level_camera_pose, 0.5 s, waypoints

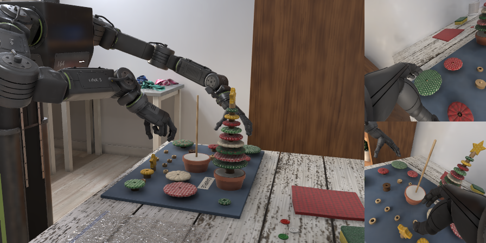R -63 286 1082, 4 94 34, 99 0 -13, 42, tips 13 13 105, 20 66 106, 5 68 105, -9 34 55, -18 33 50. L 181 330 1320, -17 94 -31, -88 -1 47, 81, tips 13 21 97, 17 -100 98, 3 -100 99, -11 -100 96, -24 -97 79. Base. Camera 409, 0 22 98, 100 -1 0
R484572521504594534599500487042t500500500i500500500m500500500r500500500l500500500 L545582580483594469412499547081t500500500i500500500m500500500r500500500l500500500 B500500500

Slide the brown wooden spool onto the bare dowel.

R499580546504594534599500487042t500499500m500498500r500501500l501500500 L561588575484594469412500547081i500501500m500501500
